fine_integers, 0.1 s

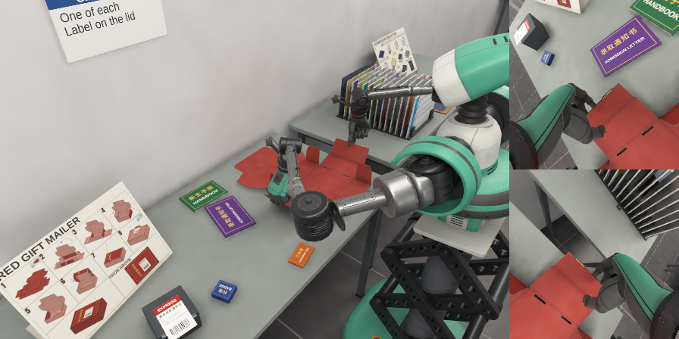R 489 -218 110, -9 42 -90, 17 -89 -43, 26, tips 15 18 124, 15 75 125, 6 43 74, -10 40 66, -21 40 59. L 480 243 110, -7 -41 -91, -14 -90 42, 25, tips 15 -19 124, 15 -74 126, 6 -44 75, -10 -40 67, -21 -39 60. Base. Camera -134 970 930, 58 -56 -59, -72 -69 -6
48925,-21843,11036,-26912,-2653,758,2583,1529,1824,12443,1538,7465,12528,616,4348,7416,-993,4044,6583,-2095,3950,5949,48047,24335,11024,27040,-2143,-522,2522,1539,-1872,12416,1506,-7435,12559,606,-4353,7467,-978,-4027,6657,-2121,-3927,5961,0,0,0

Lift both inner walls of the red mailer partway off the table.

48894,-21839,11066,-26923,-2646,751,2633,1533,1824,12443,1465,7569,12505,614,4350,7427,-999,4048,6515,-2148,3962,5915,48016,24339,11054,27052,-2140,-514,2528,1542,-1871,12415,1506,-7535,12559,648,-4363,7456,-1031,-4033,6641,-2054,-3877,5958,0,1,-3
